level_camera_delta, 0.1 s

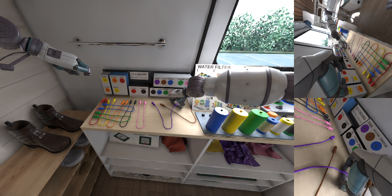R 212 451 541, 25 95 16, -55 0 83, 1, tips 25 42 132, 28 72 133, 9 55 79. L -337 196 492, 6 76 65, -100 0 8, 14, tips 24 -34 133, 26 -83 135, 9 -54 93. Base. Head 0 35. Camera 451, 0 58 81, 100 0 0

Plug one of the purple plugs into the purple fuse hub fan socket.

R502503502510500484499t501504498i500497499m500500500 L500501501500500500501t500500500i500500500m500500500
